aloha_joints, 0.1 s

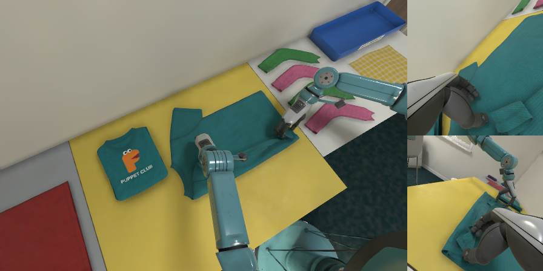R joints 71 39 -70 59 112 -73 -64, 538 -228 39, -22 9 -97, 24 97 3, 40, tips 15 19 124, 21 74 125, 4 74 125. L joints 81 6 -82 41 61 -47 22, 689 61 40, -4 1 -100, -95 32 5, 40, tips 15 -20 124, 21 -74 125, 4 -74 125. Torso joints 269. Base. Camera 540 216 722, 28 -26 -92, -68 -73 0
[1.409, 0.098, -1.434, 0.710, 1.066, -0.828, 0.390, 0.41, 0.015, -0.020, 0.124, 0.021, -0.074, 0.125, 0.004, -0.074, 0.125, 1.240, 0.678, -1.224, 1.033, 1.957, -1.271, -1.114, 0.42, 0.015, 0.019, 0.124, 0.021, 0.074, 0.125, 0.004, 0.074, 0.125, 0.269, 0.000, 0.000, 0.000]

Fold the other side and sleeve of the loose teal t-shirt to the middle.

[1.422, 0.099, -1.426, 0.714, 1.052, -0.811, 0.397, 0.41, 0.015, -0.020, 0.124, 0.022, -0.074, 0.126, 0.004, -0.074, 0.125, 1.251, 0.716, -1.215, 1.106, 1.931, -1.235, -1.086, 0.42, 0.015, 0.018, 0.124, 0.021, 0.074, 0.125, 0.004, 0.074, 0.125, 0.269, 0.000, 0.000, 0.000]
